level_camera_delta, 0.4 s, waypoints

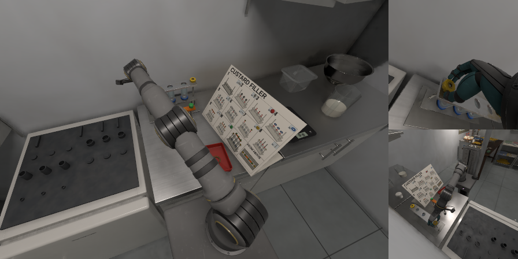R -239 506 655, -7 99 11, -6 -12 99, 30, tips 8 16 104, 20 58 105, 6 59 106. Base. Head -19 52. Camera 690, 0 78 62, 100 0 0

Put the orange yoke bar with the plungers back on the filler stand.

R500500500500500500511t504496500i500508500m500508499 B500500500
